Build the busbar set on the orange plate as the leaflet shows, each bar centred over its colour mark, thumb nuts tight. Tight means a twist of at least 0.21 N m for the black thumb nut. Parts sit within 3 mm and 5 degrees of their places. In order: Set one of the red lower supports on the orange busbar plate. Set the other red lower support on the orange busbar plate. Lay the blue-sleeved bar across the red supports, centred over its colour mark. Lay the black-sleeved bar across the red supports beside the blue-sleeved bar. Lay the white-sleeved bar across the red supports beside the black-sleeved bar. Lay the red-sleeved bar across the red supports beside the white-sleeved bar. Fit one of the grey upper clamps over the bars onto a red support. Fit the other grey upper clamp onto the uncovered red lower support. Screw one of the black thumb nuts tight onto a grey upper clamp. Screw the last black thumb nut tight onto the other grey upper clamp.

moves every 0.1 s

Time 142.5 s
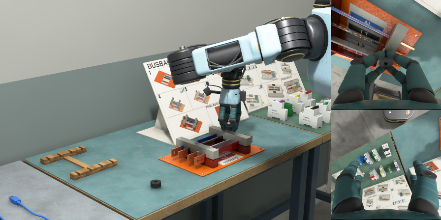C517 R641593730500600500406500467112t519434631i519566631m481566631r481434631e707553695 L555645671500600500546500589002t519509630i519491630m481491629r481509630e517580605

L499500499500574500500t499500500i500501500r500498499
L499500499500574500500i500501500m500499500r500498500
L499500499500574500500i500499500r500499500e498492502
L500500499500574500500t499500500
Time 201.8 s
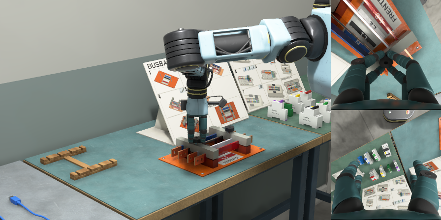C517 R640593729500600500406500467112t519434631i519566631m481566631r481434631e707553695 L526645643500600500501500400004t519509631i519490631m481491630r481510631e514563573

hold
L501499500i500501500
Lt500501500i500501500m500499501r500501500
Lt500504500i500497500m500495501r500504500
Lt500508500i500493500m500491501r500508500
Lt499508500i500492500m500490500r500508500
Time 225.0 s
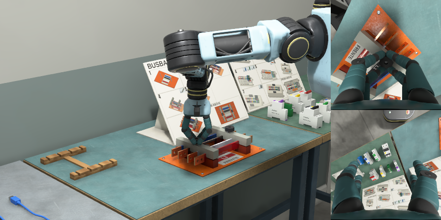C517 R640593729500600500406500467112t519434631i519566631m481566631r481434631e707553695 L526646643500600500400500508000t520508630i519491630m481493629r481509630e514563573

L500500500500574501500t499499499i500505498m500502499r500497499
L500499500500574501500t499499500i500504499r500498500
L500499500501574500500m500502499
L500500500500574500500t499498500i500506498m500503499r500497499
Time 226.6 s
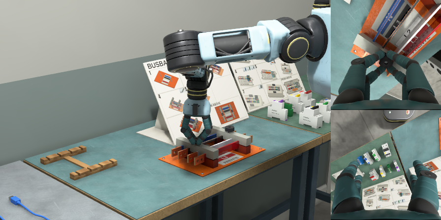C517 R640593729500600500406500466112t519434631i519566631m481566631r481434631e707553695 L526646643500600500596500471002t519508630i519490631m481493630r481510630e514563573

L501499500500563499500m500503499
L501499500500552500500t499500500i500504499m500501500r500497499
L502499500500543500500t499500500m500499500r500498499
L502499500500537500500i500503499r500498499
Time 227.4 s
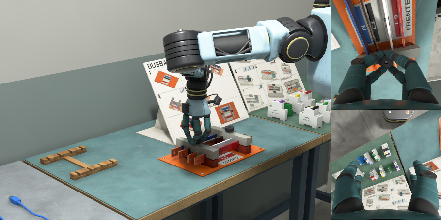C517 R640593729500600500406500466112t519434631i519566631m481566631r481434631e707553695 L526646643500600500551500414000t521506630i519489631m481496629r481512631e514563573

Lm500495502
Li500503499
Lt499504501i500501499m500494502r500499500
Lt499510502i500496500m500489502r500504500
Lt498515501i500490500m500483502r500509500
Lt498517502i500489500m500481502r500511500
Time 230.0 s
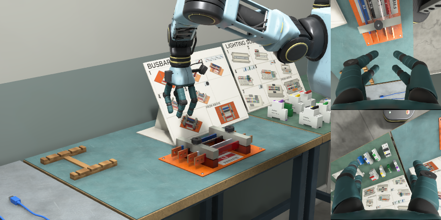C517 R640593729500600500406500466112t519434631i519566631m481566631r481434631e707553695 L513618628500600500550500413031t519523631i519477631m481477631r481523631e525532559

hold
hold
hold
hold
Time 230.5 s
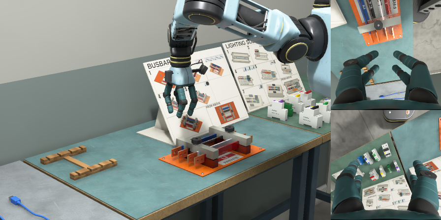C517 R640593729500600500406500467112t519434631i519566631m481566631r481434631e707553695 L513618628500600500550500413031t519523631i519477631m481477631r481523631e525532559

done
